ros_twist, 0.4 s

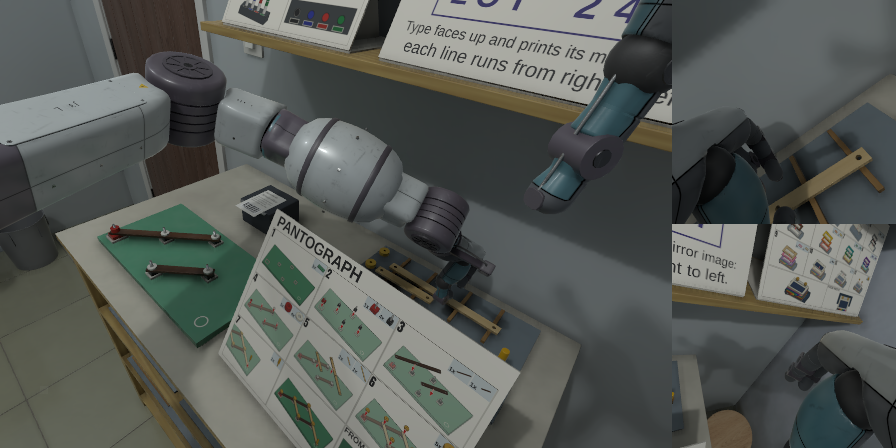R 592 -100 521, 0 -1 -100, 87 -50 0, 119, tips 21 -14 152, 30 130 154, 6 130 155. L 864 159 65, -1 0 -100, -98 -19 1, 18, tips 24 -31 133, 26 -85 136, 9 -55 93. Base. Camera 334 -136 609, 48 66 -58, 83 -56 6

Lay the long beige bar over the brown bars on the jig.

right_twist: {linear: {x: 0.000, y: 0.000, z: 0.000}, angular: {x: 0.00, y: 0.00, z: 0.00}}
right_gripper: {position: 0.119}
right_thumb: {thumb_x: 0.000, thumb_y: 0.000, thumb_z: 0.000}
right_index: {index_x: 0.000, index_y: 0.000, index_z: 0.000}
right_middle: {middle_x: 0.000, middle_y: 0.000, middle_z: 0.000}
left_twist: {linear: {x: 0.003, y: -0.006, z: -0.004}, angular: {x: 0.00, y: 0.01, z: 0.04}}
left_gripper: {position: 0.018}
left_thumb: {thumb_x: 0.000, thumb_y: 0.000, thumb_z: 0.000}
left_index: {index_x: 0.000, index_y: 0.000, index_z: 0.000}
left_middle: {middle_x: 0.000, middle_y: 0.000, middle_z: 0.000}
cmd_vel: {linear: {x: 0.000, y: 0.000}, angular: {z: 0.000}}
